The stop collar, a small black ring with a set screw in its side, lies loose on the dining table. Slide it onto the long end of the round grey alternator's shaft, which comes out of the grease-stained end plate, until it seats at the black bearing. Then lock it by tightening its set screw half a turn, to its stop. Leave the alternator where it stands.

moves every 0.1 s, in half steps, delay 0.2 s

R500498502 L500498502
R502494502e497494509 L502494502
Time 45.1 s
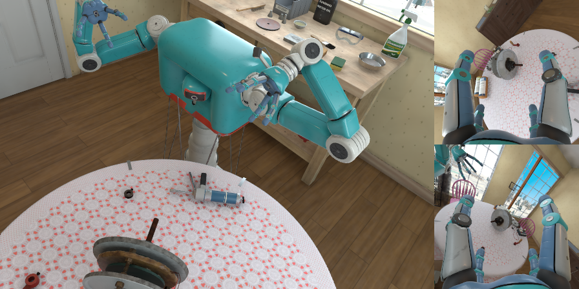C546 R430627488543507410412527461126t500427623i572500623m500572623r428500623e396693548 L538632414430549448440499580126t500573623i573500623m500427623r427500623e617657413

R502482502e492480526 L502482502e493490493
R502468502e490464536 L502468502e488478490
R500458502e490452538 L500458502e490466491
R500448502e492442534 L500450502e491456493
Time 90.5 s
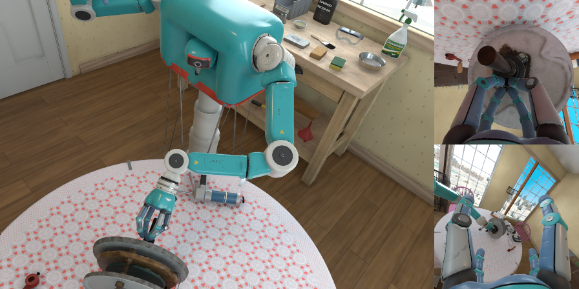C546 R429592488543507410412527461126t500427623i572500623m500572623r428500623e392649570 L479707358464559427586552499011t500513622i514500622m500488622r488500622e572667402

L502498500504536501500t500498499i497499499r502500499
L504498499504534501500i498499500m500500499r500500499
L504496499502528502500i499499500m500499501r499500501
L502496498500520500500
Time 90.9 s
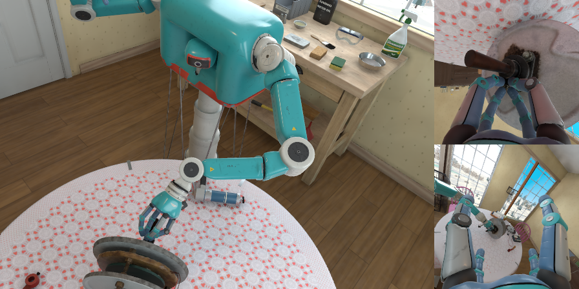C546 R429592488543507410412527461126t500427623i572500623m500572623r428500623e392649570 L479707359446560442582553478009t500512623i513500622m500489621r489500621e580661400

L500496498500510500500m500499501r499500501
hold
hold
Lt500501500m500499500r499500500
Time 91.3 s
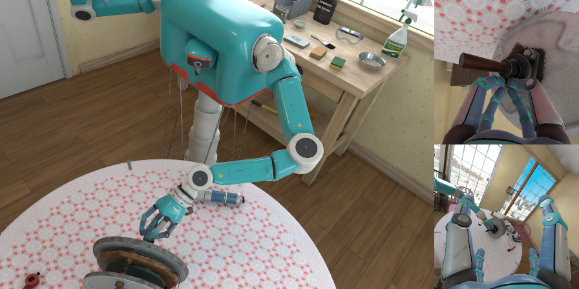C546 R429592488543507410412527461126t500427623i572500623m500572623r428500623e392649570 L479707358439560449579553468010t500511622i513500623m500488622r488500622e581658399

Lt500502500i501500500m500498500r498500500
L502496502t500504501i503500501m500496501r496500501
Lt500505501i504500501m500496501r495500501
Lm500496501
Li502500500m500498500
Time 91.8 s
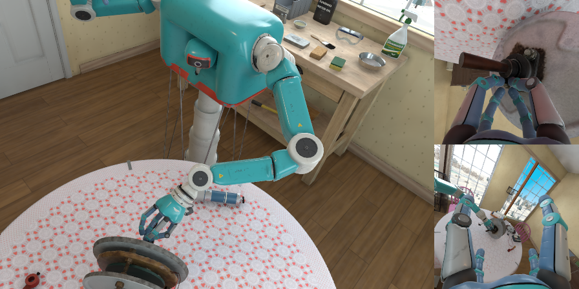C546 R429592488543508410412527461126t500427623i572500623m500572623r428500623e392649570 L479707359439560449579553468015t500514623i515500623m500486623r486500623e581658399

hold
hold
L500496502
L500494502
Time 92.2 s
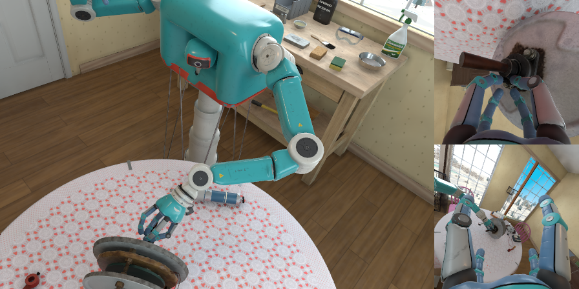C546 R429592488543508410412527461126t500427623i572500623m500572623r428500623e392649570 L479707359439560449579553468020t500517623i517500623m500483623r483500623e581658399

L500492502
L500490500500496498500
L498486500499492494500
L494488503497486492500
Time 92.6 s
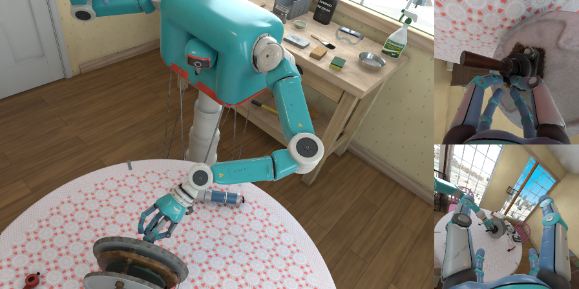C546 R429592488543508410412527461126t500427623i572500623m500572623r428500623e392649570 L479706359439561449579553469020t500517623i517500623m500483623r483500623e581658399

L494492503495478493500
L494494501493470493500
L494496501493466493500
L494496503493464493500
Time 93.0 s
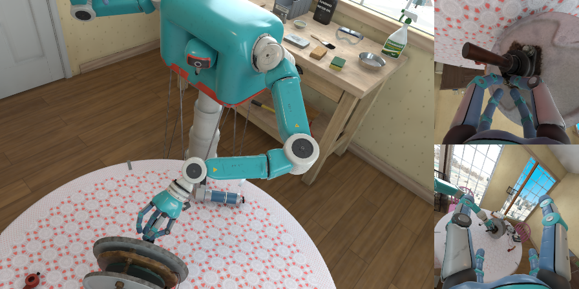C546 R429592488543508410412527461126t500427623i572500623m500572623r428500623e392649570 L478705359450562440585548478020t500517623i517500623m500483623r483500623e575661399

L496496503491464493500e444518505
L498498502491464495500
L498498502491464497500
L498498502492462499500
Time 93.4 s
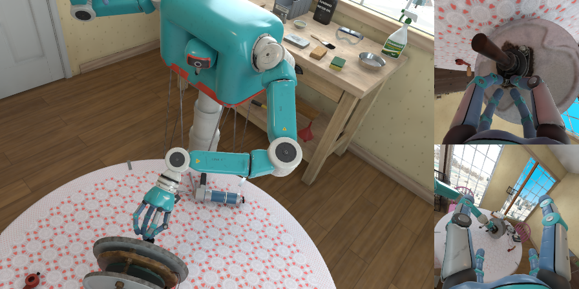C546 R429592488543508410412527461126t500427623i572500623m500572623r428500623e392649570 L478704358471560425590543500021t500517623i517500623m500483623r483500623e564665400

L498498500492464499500
L500502502494468499500
L502504502494472499500
L502504502496480501500
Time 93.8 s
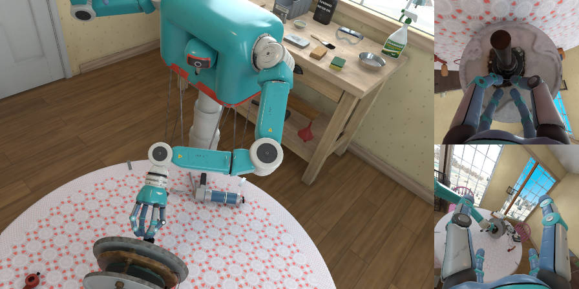C546 R429592488543508410412527461126t500427623i572500623m500572623r428500623e392649570 L478705358493556417588543522021t500517623i517500623m500483623r483500623e553669404

L504508499498488500500
L504506499
L504504499500498498500
Li505500502
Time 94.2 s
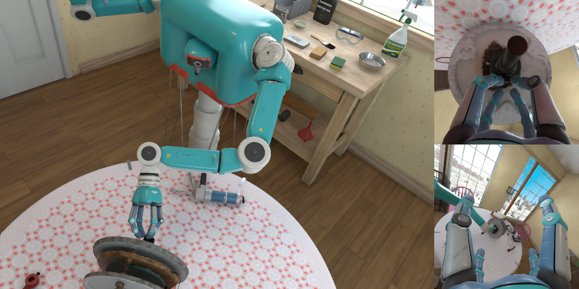C546 R429592488543507410412527461126t500427623i572500623m500572623r428500623e392649570 L478706359504553415584544532021t500517623i514500622m500483623r483500623e548671406

Li506500503
hold
Li501500500
L500496502500500498500i499500499
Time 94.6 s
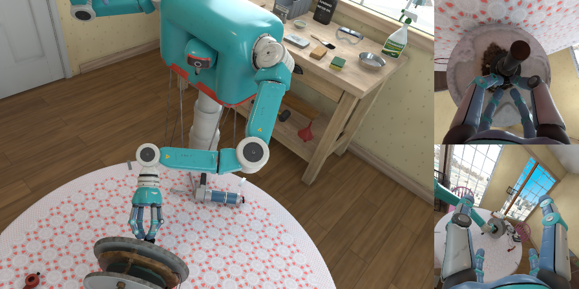C546 R429592488543508410412527461126t500427623i572500623m500572623r428500623e392649570 L478706358505553416584543532021t500517623i518500624m500483623r483500623e548671406

L500496502497500494500
L502496502497498496500
L504496501501496506500
L506496501502494514500
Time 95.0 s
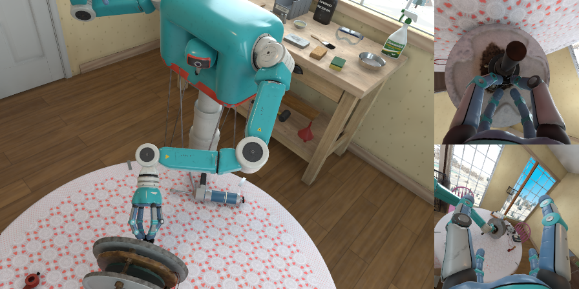C546 R429592488543508410412527461126t500427623i572500623m500572623r428500623e392649570 L478706358507552415585542532021t500517623i517500623m500483623r483500623e547671406

L508496501503494518500
L508496499503494518500
L506496499503494518500
L506496501503494518500
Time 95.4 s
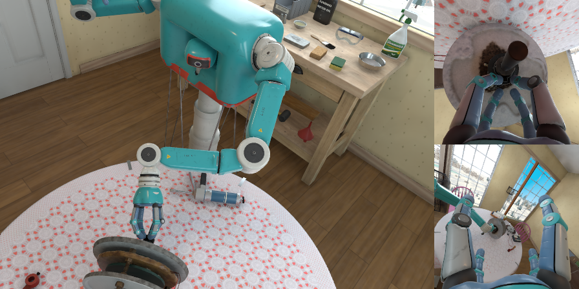C546 R429592488543508410412527461126t500427623i572500623m500572623r428500623e392649570 L479706358505554416579549537021t500517623i517500623m500483623r483500623e550672406

L506498501503494516500
L506496499502494514500
L504496499502492512500
L502498502501490506500e492498499
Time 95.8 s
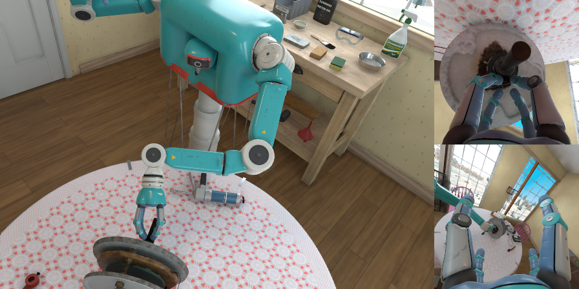C546 R430592488543508410412527461126t500427623i572500623m500572623r428500623e392649570 L480706358502557418570558541021t500517623i517500623m500483623r483500623e552673406

L500498502500488498500
L498496500499490494500
hold
hold
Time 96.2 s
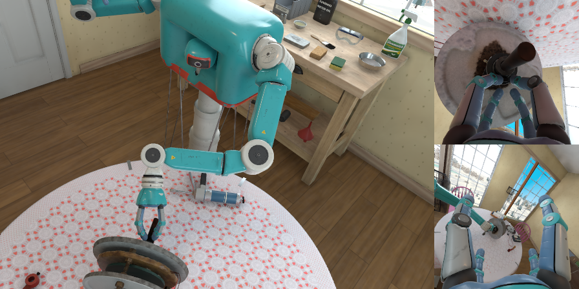C546 R429592488543508410412527461126t500427623i572500623m500572623r428500623e392649570 L481706358507557418565559547021t500517623i517500623m500483623r483500623e549673407

L502498502
hold
Lt500498500i499500500m500501500r501500500
L500500502500500502500t500495498i494500498m500506498r507500497
L503500504501500504500t500497500i498500500m500502500r503500500
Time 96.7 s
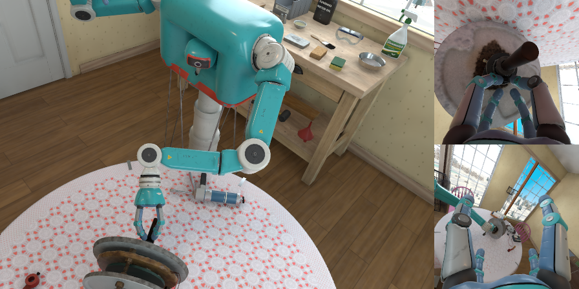C546 R429592488543508410412527461126t500427623i572500623m500572623r428500623e392649570 L481706358508557418566559547020t500517623i517500623m500483623r483500623e549673407

L503500504501500504500t500498499i498500499m500502499r502500499
Lt500496498i494500497m500505497r505500497
L500498502500500502500t500494497i491500496m500509496r509500496
hold
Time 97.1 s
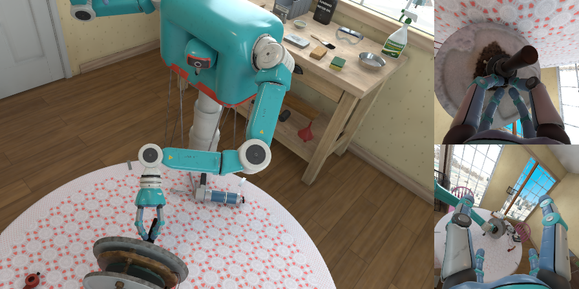C546 R429592488543508410412527461126t500427623i572500623m500572623r428500623e392649570 L481707358507557418564560548012t500513622i514500622m500487621r487500622e549673407

hold
Lm500502499
L500496502500506502500m500502499
L500496502500512502500t500495498
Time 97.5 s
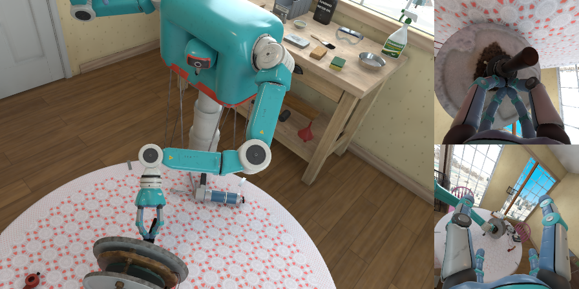C546 R429592488543508410412527461126t500427623i572500623m500572623r428500623e392649570 L481707358507558419564560548006t500512622i512500621m500493620r493500620e550674407

L504496501498514500500
L502496502498518500500
L502496502500520502500
L502496502500520502500
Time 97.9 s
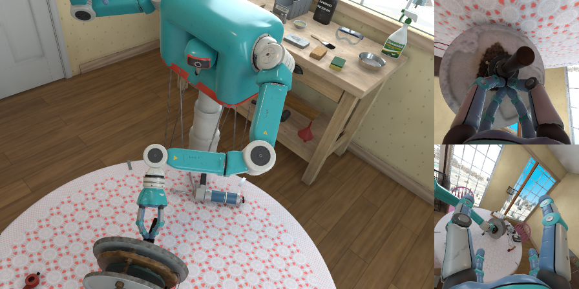C546 R429592488543508410412527461126t500427623i572500623m500572623r428500623e392649570 L480707358497557418568561540005t500511622i512500622m500492620r493500620e554673406

L504496499498520500500
L504498501498520500500
L502498502500520502500
L502496502500520502500
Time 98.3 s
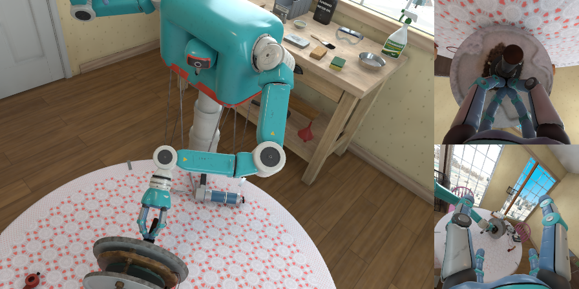C546 R429592488543507410412527461126t500427623i572500623m500572623r428500623e392649570 L480707358484557419573562529005t500511622i512500622m500492620r493500620e561672405

L502496502498520502500
L502496502498520502500
L502496502498520500500
L502498502500520500500
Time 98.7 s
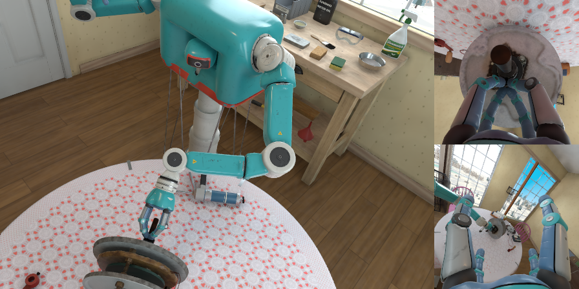C546 R429592488543508410412527461126t500427623i572500623m500572623r428500623e392649570 L480707358471556422576563517005t500511622i512500622m500492620r493500620e568671403

L502498500500518502500
L502496500500516502500
L502496502498512500500
L502496502498508500500
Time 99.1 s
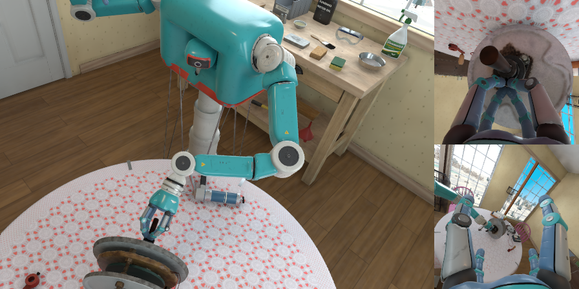C546 R430592488543507410412527461126t500427623i572500623m500572623r428500623e392649570 L480707358461556427577563506005t500511622i512500622m500492620r493500620e573669403

hold
hold
hold
L502496502500504500500
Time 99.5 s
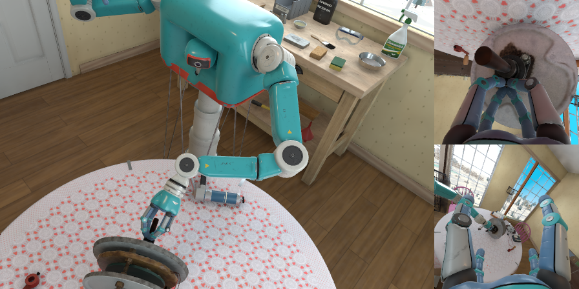C546 R429592488543508410412527461126t500427623i572500623m500572623r428500623e392649570 L480707358458555428577563503005t500511622i512500622m500492620r493500620e574668402

L502496502500510500500e511486494
L502498502500514502500
L502496500500518502500
L502496502500520502500
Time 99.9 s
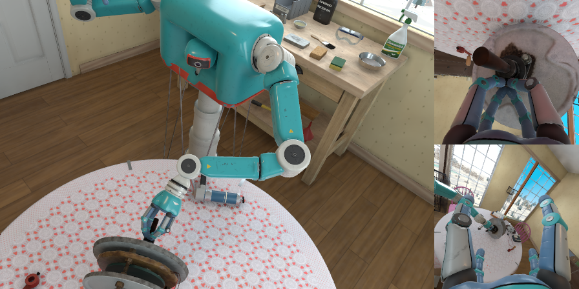C546 R429592488543508410412527461126t500427623i572500623m500572623r428500623e392649570 L480707358453555431577564498005t500511622i512500622m500492620r493500620e577666402

L502496502498520500500
L502496502498520500500
L504498499498520502500i492500497m500503499r503500499
L504498499498522502500
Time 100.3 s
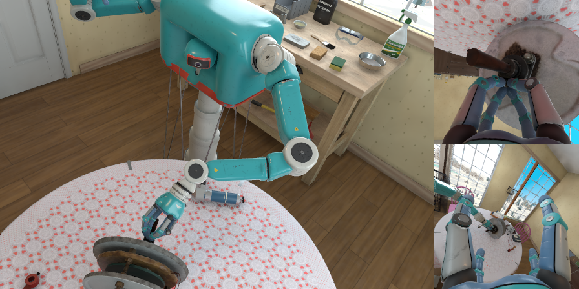C546 R429592488543508410412527461126t500427623i572500623m500572623r428500623e392649570 L480707358443554438576564486005t500511622i512500622m500492620r493500620e581663401

L504496499500520502500
L502496500500520500500
L500496500500518500500
L502496500500514502500
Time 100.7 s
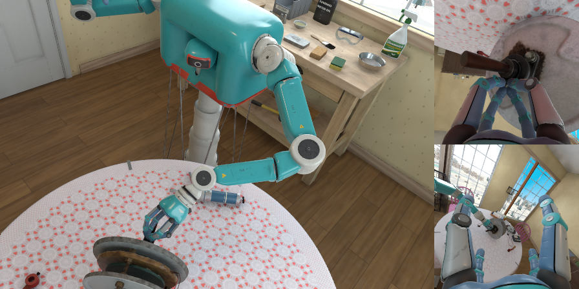C546 R430592488543508410412527461126t500427623i572500623m500572623r428500623e392649570 L480707358434553447572564474005t500511622i512500622m500493620r493500620e584659400

L502496502498510502500
L502498502498506500500
hold
hold
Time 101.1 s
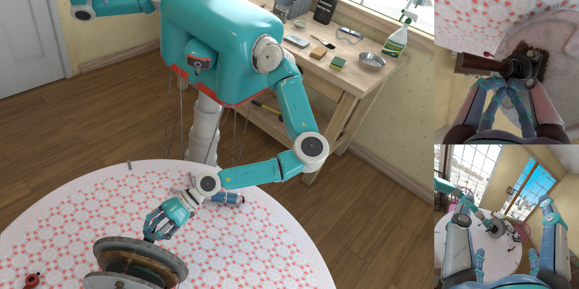C546 R430592488543508410412527461126t500427623i572500623m500572623r428500623e392649570 L480707358429552452569565468005t500511622i512500622m500493620r493500620e585657400

Lt500497499i494500497m500502499r502500499
Lt500499500i498500499m500501500r501500500
L500496502t500501500i501500500m500499500r499500500
Lt500502500i502500500m500498500r498500500
Lt500503500i503500500m500497500r497500500
hold
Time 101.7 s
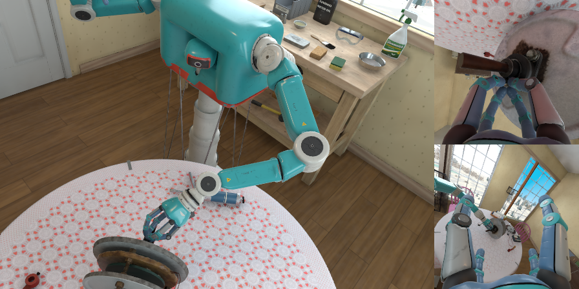C546 R429592488543508410412527461126t500427623i572500623m500572623r428500623e392649570 L480707358429552453569565468008t500513622i513500623m500491620r492500620e585657400

hold
Li501500500m500498501r498500501
Lt500501500i501500500m500496501r496500501
L502496502t500502500i502500500m500495502r495500502
L502494502
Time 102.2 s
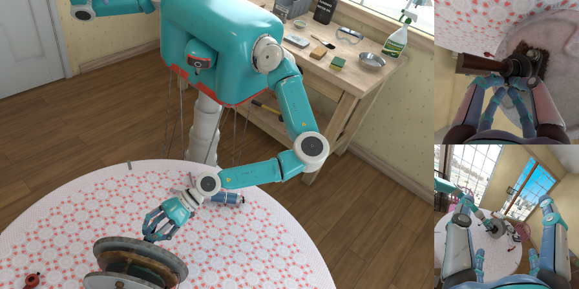C546 R429592488543508410412527461126t500427623i572500623m500572623r428500623e392649570 L480707358429552453569565468013t500515622i515500623m500488621r488500621e585657400

Lr497500501
L502494502t500501501m500498501r498500501
L502490502500496500500
L500488500502492498500
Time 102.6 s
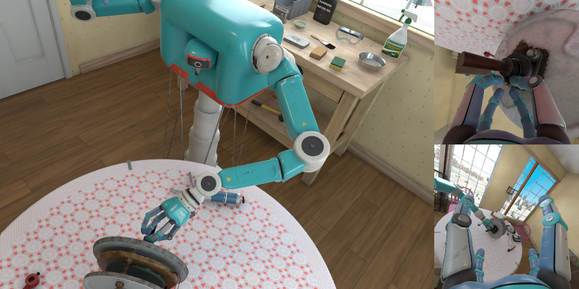C546 R429592488543508410412527461126t500427623i572500623m500572623r428500623e392649570 L480706359429552453569565468019t500517623i517500623m500484622r484500623e586656400

L500488500502486498500r499500500
L498490502500480498500
L498494502500474498500
L498494500502468498500
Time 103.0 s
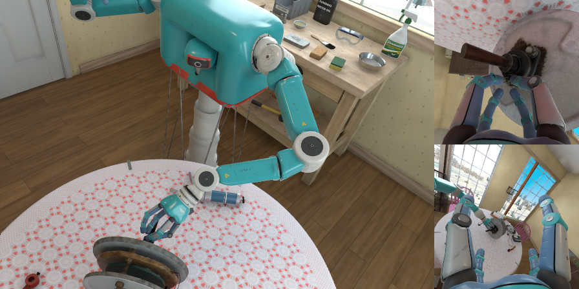C546 R429592488543508410412527461126t500427623i572500623m500572623r428500623e392649570 L480704358435554446573564476020t500517623i517500623m500483623r483500623e584658400

L498494500502464498500
L496496503500464498500
L498496502500464498500
L500496500500464498500e454518504
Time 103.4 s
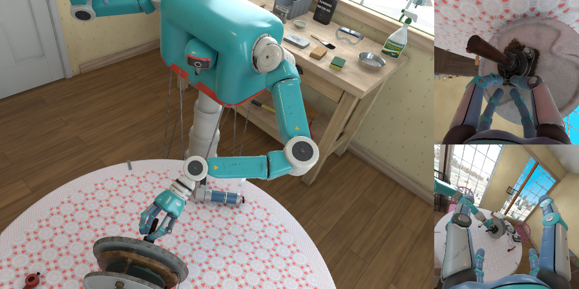C546 R429592488543508410412527461126t500427623i572500623m500572623r428500623e392649570 L480704358452555432578563496020t500517623i517500623m500483623r483500623e578664401

L498498502499466496500
L498498502501466496500
L498496502502464498500
L498496502500464498500
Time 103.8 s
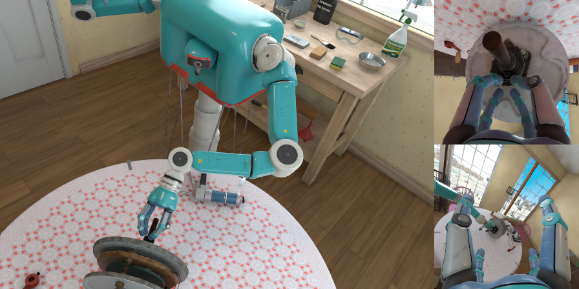C546 R429592488543508410412527461126t500427623i572500623m500572623r428500623e392649570 L480704358472556422577561517020t500517623i517500623m500483623r483500623e567668402

L498498502500464498500
L498496500502464498500
L498496500502466498500
L498498502499466496500
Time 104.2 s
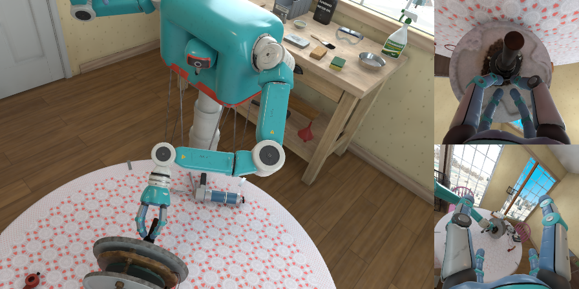C546 R429592488543508410412527461126t500427623i572500623m500572623r428500623e392649570 L480704358495557418570560538020t500517623i517500623m500483623r483500623e555671404

L500498502499464496500
L498496502500464498500
L498498500500464498500
L498500502500466498500
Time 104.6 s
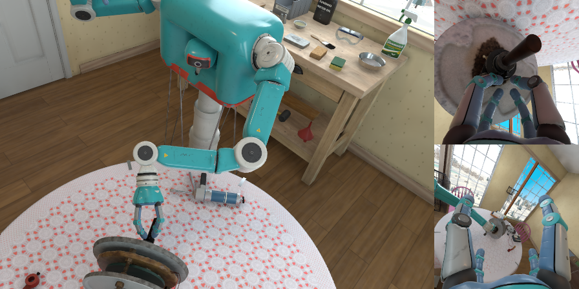C546 R429592488543508410412527461126t500427623i572500623m500572623r428500623e392649570 L480704358519557420559558555020t500517623i517500623m500483623r483500623e543672408

L499502504500470498500
L498502502500474498500
L498504502500480498500
L498506502500488500500
